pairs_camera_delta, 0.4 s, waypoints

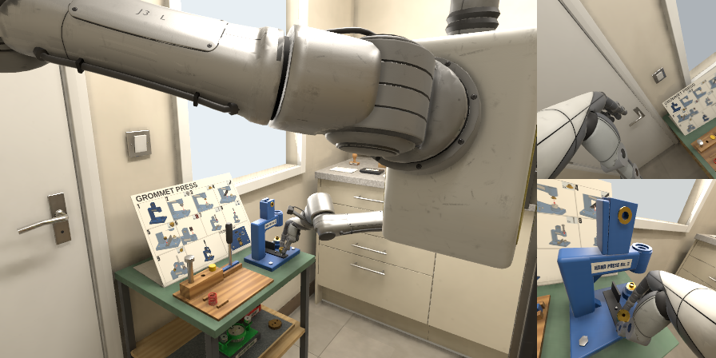R 52 242 1169, -39 91 16, -15 -23 96, 9, tips 16 33 134, 17 68 135, 7 48 68, -11 47 60. L -294 -265 645, 1 97 24, 77 14 -62, 104, tips 9 10 133, 25 -112 135, 6 -113 135, -11 -113 131. Camera 1342, -1 -97 -24

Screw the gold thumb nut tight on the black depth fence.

R: position x=+0 y=+4 z=+1 rotation rx=-0.2 ry=+8.3 rz=+2.4 grip=-9 thumb thumb_x=+1 thumb_y=+12 thumb_z=-4 index index_x=+1 index_y=-12 index_z=-4 middle middle_x=+0 middle_y=+0 middle_z=+0 ring ring_x=-1 ring_y=-1 ring_z=+0 | L: position x=+0 y=+0 z=+0
